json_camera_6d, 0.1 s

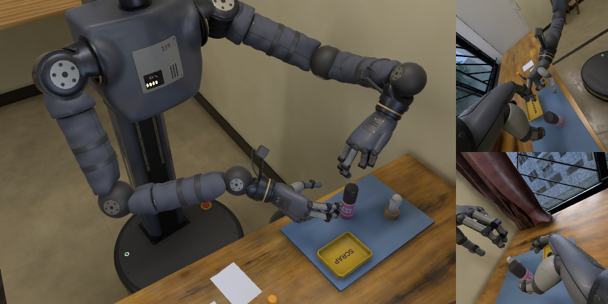R 242 107 1036, 88 -7 46, 41 60 -69, 68, tips 15 5 124, 24 88 126, 6 88 125, -10 40 66, -21 39 60. L 305 27 1002, 6 74 67, 79 -45 42, 66, tips 15 -6 124, 24 -87 126, 6 -87 125, -10 -40 66, -22 -39 60. Base. Camera 914, -5 -74 -67
{"right": {"position": [0.242, 0.107, 1.036], "rotation": [0.232, -0.797, -0.558, 0.406, 0.601, -0.689], "gripper": 0.068, "thumb": [0.015, 0.005, 0.124], "index": [0.024, 0.088, 0.126], "middle": [0.006, 0.088, 0.125], "ring": [-0.010, 0.040, 0.066], "little": [-0.021, 0.039, 0.060]}, "left": {"position": [0.305, 0.027, 1.002], "rotation": [-0.612, -0.506, 0.608, 0.789, -0.445, 0.424], "gripper": 0.066, "thumb": [0.015, -0.006, 0.124], "index": [0.024, -0.087, 0.126], "middle": [0.006, -0.087, 0.125], "ring": [-0.010, -0.040, 0.066], "little": [-0.022, -0.039, 0.060]}, "base": [0.000, 0.000, 0.000]}

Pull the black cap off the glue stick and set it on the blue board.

{"right": {"position": [0.242, 0.110, 1.038], "rotation": [0.233, -0.797, -0.557, 0.405, 0.600, -0.690], "gripper": 0.068, "thumb": [0.015, 0.005, 0.124], "index": [0.024, 0.088, 0.126], "middle": [0.006, 0.089, 0.125], "ring": [-0.010, 0.040, 0.067], "little": [-0.021, 0.039, 0.059]}, "left": {"position": [0.305, 0.029, 1.004], "rotation": [-0.613, -0.505, 0.608, 0.788, -0.447, 0.424], "gripper": 0.066, "thumb": [0.015, -0.007, 0.124], "index": [0.024, -0.087, 0.126], "middle": [0.006, -0.087, 0.125], "ring": [-0.010, -0.040, 0.066], "little": [-0.022, -0.039, 0.060]}, "base": [0.000, 0.000, -0.001]}
